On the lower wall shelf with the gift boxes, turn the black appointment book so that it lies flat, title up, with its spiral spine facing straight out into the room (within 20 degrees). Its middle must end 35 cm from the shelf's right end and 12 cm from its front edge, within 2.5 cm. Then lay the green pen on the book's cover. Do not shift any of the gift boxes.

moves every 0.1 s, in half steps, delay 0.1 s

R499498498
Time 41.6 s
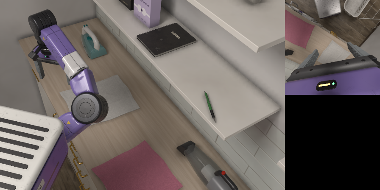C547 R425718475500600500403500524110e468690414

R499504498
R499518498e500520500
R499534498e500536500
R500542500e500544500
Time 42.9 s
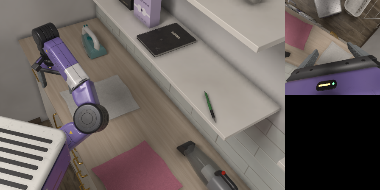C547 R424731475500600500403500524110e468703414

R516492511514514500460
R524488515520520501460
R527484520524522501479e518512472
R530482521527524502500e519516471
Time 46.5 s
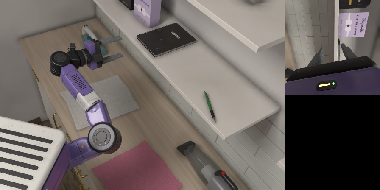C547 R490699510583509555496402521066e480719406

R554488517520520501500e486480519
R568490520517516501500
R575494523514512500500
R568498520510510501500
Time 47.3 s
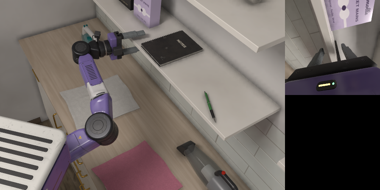C547 R514696518593500537500400500066e476719415

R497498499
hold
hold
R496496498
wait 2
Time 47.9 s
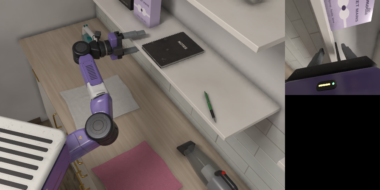C547 R514696518593500537500400500066e476719415

hold
R503496479
R510498460500502500500
R516500444
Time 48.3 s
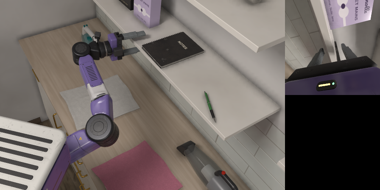C547 R514696515593500537500400500066e477719413

R519500440500502500500
R518500443
R513502454500502500500
R506506472
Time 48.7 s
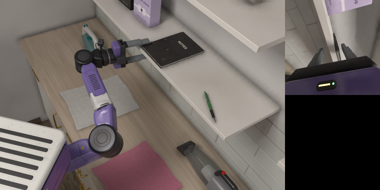C547 R518697503593500536500400500066e481720403

R500510493
R497512499
R496510498
R492504488e499490487
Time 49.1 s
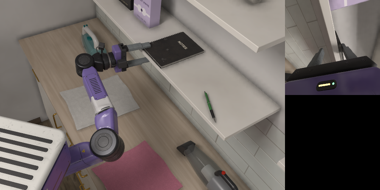C547 R519699501594500535500400500067e482721400

R486504478e495474474
R479502468e498478468
R476502463
R478504466
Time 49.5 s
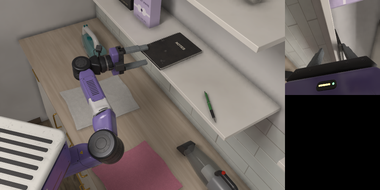C547 R516699496594500535500400500068e482717395

R482498471
R489472483e499498498
R495448492e499502513
R496458498e499502513
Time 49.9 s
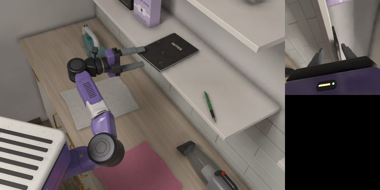C547 R513696492594500535500400500066e482717392

R499482498e499500506
hold
R497496499499500498460
R497496499499500498460
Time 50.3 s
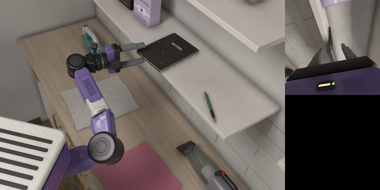C547 R513692492594500535500400500066e482717393

R497496499500500500460
R499498498500500500460
hold
hold
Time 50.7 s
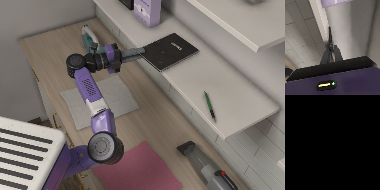C547 R513692492594500535500400501012e482717393

hold
R497492499
R497490499
R499490498
hold
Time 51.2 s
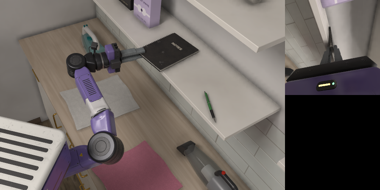C547 R513692492594501535501400501013e482716393

hold
R497494499
R498494497
R502494482501494497500
R509496466501486497500
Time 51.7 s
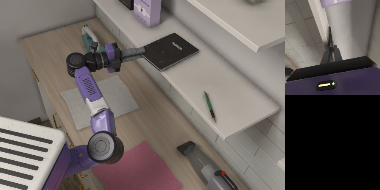C547 R513691491593501536501400501013e482716393

R517496456501478497500
R520494454502472499500
R520494454502468499500
R518496458501466497500
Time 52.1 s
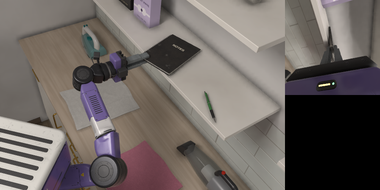C547 R517691482585502553501400501013e485723376

R519496459501464497500
R519496459502464499500
R519496459502466499500
R519496459502466499500
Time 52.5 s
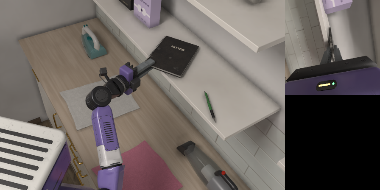C547 R522691474567502575501400501013e485735354

R518496458502464499500
R518498458502464499500
R521496458502466499500
R523496459502466499500
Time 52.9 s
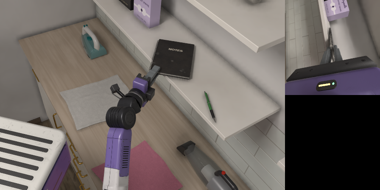C547 R526691465543501590501400501013e481742339

R522494460502466499500
R521496463503466498500
R521498463503464498500
R524498463502464499500
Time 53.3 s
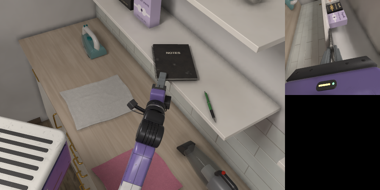C547 R531691456516501599500400501013e482750341

R525498465502466499500
R522500467502468499500
R518500472502472499500
R511500481502478499500
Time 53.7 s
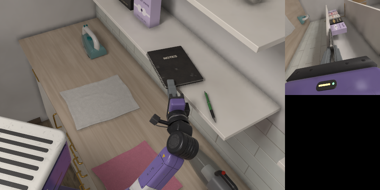C547 R537692448489501599500400501013e486749353

R503498491
R499498498500498500500
hold
hold
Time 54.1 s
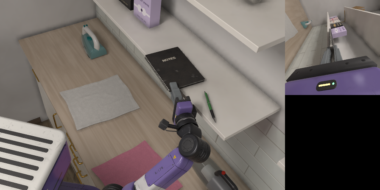C547 R539692445482500598500400500013e487745358

hold
hold
R497496502500500500523
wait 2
R497498499
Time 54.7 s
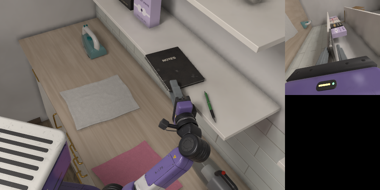C547 R539692446482500598500400500036e487745358

hold
Re502510511
Re505512518
R493498497
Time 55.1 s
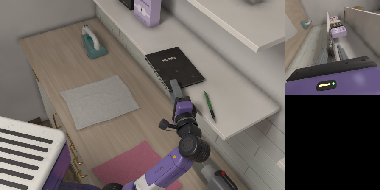C547 R538692446482500598500400500036e487746359

R484498486500502504500
R472496475502506511500
R461496468504512514500
R458496468502514518500
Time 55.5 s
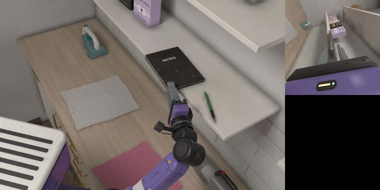C547 R535692442486498599505400499036e487751356

R463496479500516522500
R471496495499520524500
R477494508498522527500
R480494513497522528500
